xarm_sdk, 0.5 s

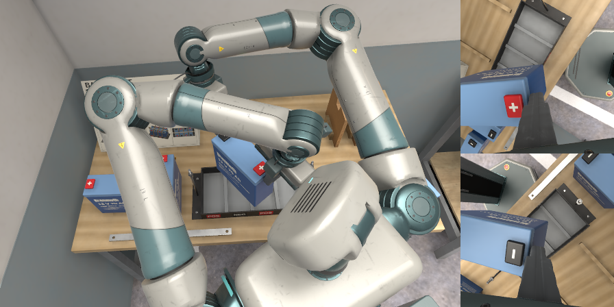R 506 -9 374, -23 -5 -97, 95 22 -23, 0. L 305 -52 370, 23 6 -97, -95 -22 -24, 0. Base. Camera -4 175 1072, 51 -21 -84, -46 -89 -6
right.set_servo_cartesian([506.5, -8.5, 374.0, -166.5, 0.1, 103.1])
right.set_gripper_position(0)
left.set_servo_cartesian([305.1, -51.8, 370.4, -166.2, 0.4, -76.8])
left.set_gripper_position(0)
base.move(0.0, 0.0, 0.0)

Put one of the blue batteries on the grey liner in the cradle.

right.set_servo_cartesian([489.0, -9.1, 385.5, -162.6, -0.3, 104.2])
left.set_servo_cartesian([315.8, -48.0, 382.0, -161.6, -0.5, -75.9])
left.set_gripper_position(3)
base.move(8.1, 33.8, 12.4)
